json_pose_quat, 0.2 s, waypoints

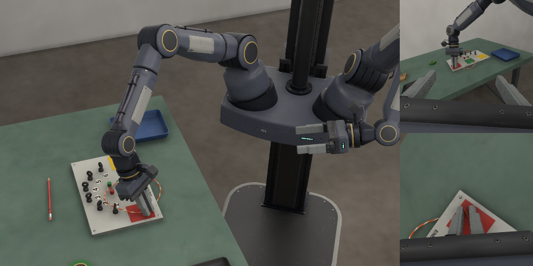R 597 -329 879, 9 36 -93, 96 -27 -2, 10. L 419 51 1074, 19 -96 -18, -96 -14 -25, 110. Camera 1802 108 2233, -74 -18 -64, -25 97 2
{"right": {"position": [0.597, -0.329, 0.879], "rotation": [0.118, -0.784, -0.592, -0.144], "gripper": 0.010}, "left": {"position": [0.419, 0.051, 1.074], "rotation": [0.339, 0.525, -0.562, 0.542], "gripper": 0.110}}

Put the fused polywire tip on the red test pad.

{"right": {"position": [0.597, -0.329, 0.878], "gripper": 0.022}, "left": {"rotation": [0.338, 0.524, -0.562, 0.543]}}
